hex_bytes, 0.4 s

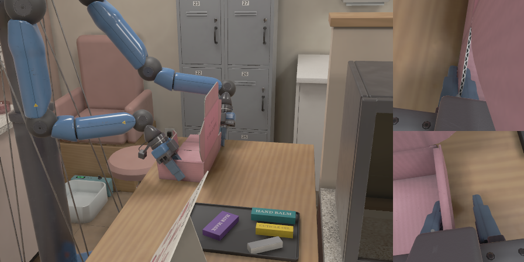R -72 695 1329, 57 78 -24, -25 -11 -96, 41. L 71 710 1609, -15 85 -51, -97 -2 25, 6. Base. Camera 730, -1 38 93, 100 3 0

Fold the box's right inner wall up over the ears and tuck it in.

7927DC888800800800954800800800800800800FFA8007FD7FD
